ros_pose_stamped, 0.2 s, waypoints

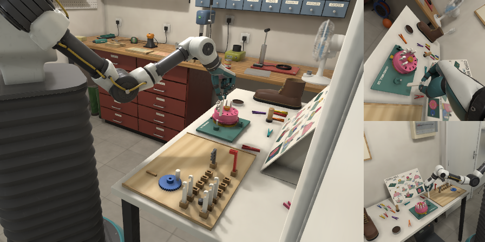R 631 -222 177, 5 -26 -97, 98 21 -1, 1, tips 15 36 124, 16 59 125, 7 45 63, -11 42 56, -22 41 51. Base. Camera -8 -953 535, 47 76 -45, 86 -51 5
pose: {position: {x: 0.6305, y: -0.2218, z: 0.1772}, orientation: {x: 0.624, y: 0.771, z: -0.085, w: 0.099}}
gripper: {position: 0.0008}
thumb: {thumb_x: 0.0150, thumb_y: 0.0362, thumb_z: 0.1241}
index: {index_x: 0.0157, index_y: 0.0589, index_z: 0.1250}
middle: {middle_x: 0.0069, middle_y: 0.0450, middle_z: 0.0633}
ring: {ring_x: -0.0105, ring_y: 0.0422, ring_z: 0.0560}
little: {little_x: -0.0219, little_y: 0.0414, little_z: 0.0511}
base: {forward: 0.0000, left: 0.0000, turn_left: 0.000}

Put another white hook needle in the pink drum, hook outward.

pose: {position: {x: 0.6690, y: -0.1869, z: 0.1782}, orientation: {x: 0.556, y: 0.821, z: -0.075, w: 0.106}}
gripper: {position: 0.0003}
thumb: {thumb_x: 0.0169, thumb_y: 0.0520, thumb_z: 0.1181}
index: {index_x: 0.0183, index_y: 0.0428, index_z: 0.1191}
middle: {middle_x: 0.0068, middle_y: 0.0445, middle_z: 0.0635}
ring: {ring_x: -0.0108, ring_y: 0.0425, ring_z: 0.0556}
little: {little_x: -0.0212, little_y: 0.0406, little_z: 0.0512}
base: {forward: -0.0001, left: 0.0000, turn_left: 0.000}
